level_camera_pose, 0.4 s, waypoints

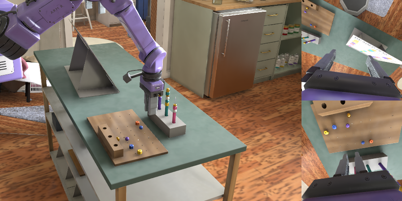R 21 600 1124, 0 100 0, -43 0 90, 22. L -222 319 1484, 0 100 0, -63 0 77, 94. Base. Camera 721, 2 45 89, 100 -4 0
R505650531500600500457500590022 L445580621500600500437500577094 B500500500

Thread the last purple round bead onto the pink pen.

R486666522500600500458500591022
